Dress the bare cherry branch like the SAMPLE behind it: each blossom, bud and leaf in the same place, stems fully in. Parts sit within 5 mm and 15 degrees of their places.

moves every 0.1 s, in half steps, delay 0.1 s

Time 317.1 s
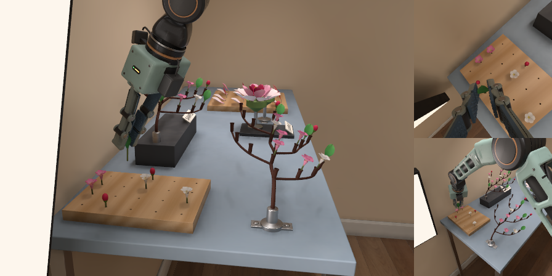C518 R468555426460588525564508576019e572450386

R586490503496536504500
R588500505496538504500
R586504500494536503500
R586506498494536503500
R586508498496536504500
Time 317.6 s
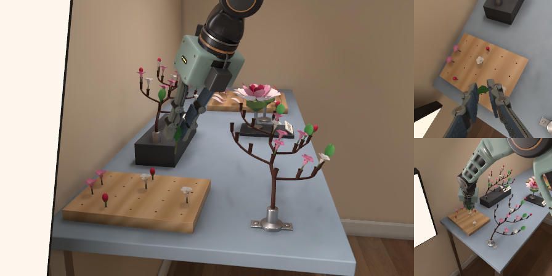C518 R492553426465588533586515549019e585441375

R586508495497536503500
R588508493496538501500
R586506495496538504500
R586506495496536504500
R590508493494536503500
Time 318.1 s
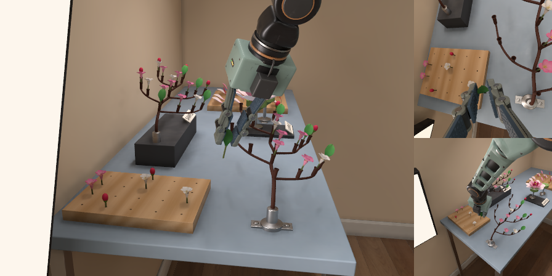C518 R519555425475587541597522513019e596436367

R590508493494536503500
R581510495497530503500
R566512495499520501500
R544510495500510500500
R518506498
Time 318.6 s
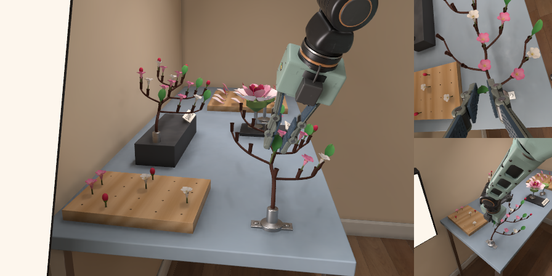C518 R538557423481588544596525491019e606433364

hold
hold
R500500500499500499500
hold
hold
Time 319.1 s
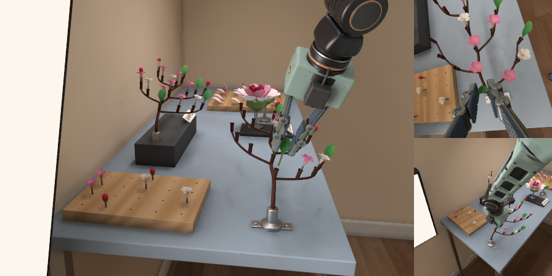C518 R539558423482588544597524490019e606433365

R497504503503502500500
R497510506504502501500
R494518503
R496522501
R496522501
